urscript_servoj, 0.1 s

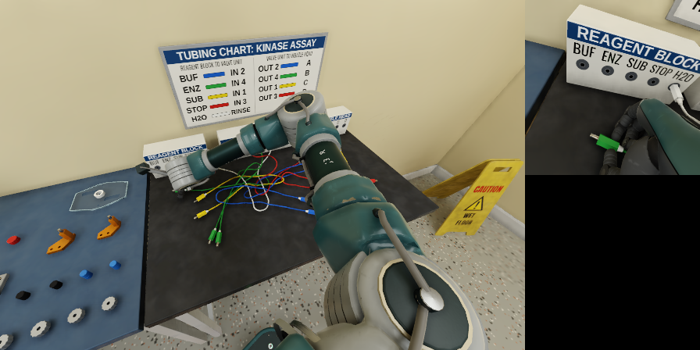R joints 92 39 -115 98 -134 60 -58, 624 -120 -3, 14 29 -95, 80 -59 -6, 4, tips 18 34 107, 18 61 108, 7 44 74, -10 40 66, -21 39 59. Torso joints 662. Base. Head -41 46. Camera 114 -56 534, 53 -45 -72, -65 -76 0
servoj([1.6111, 0.6777, -2.0140, 1.7171, -2.3346, 1.0533, -1.0069])
rq_move(246)
set_thumb([0.018, 0.034, 0.107])
set_index([0.018, 0.061, 0.108])
set_middle([0.007, 0.044, 0.074])
set_ring([-0.010, 0.040, 0.066])
set_little([-0.021, 0.039, 0.059])
set_torso([0.662])
set_base([0.000, 0.000, 0.0000])
set_head([-0.7073, 0.8043])

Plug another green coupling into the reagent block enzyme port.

servoj([1.6074, 0.6764, -2.0154, 1.7155, -2.3328, 1.0505, -1.0069])
rq_move(255)
set_thumb([0.020, 0.049, 0.097])
set_index([0.022, 0.045, 0.097])
set_middle([0.007, 0.044, 0.071])
set_ring([-0.010, 0.040, 0.063])
set_little([-0.021, 0.039, 0.056])
set_base([0.000, 0.000, 0.0002])
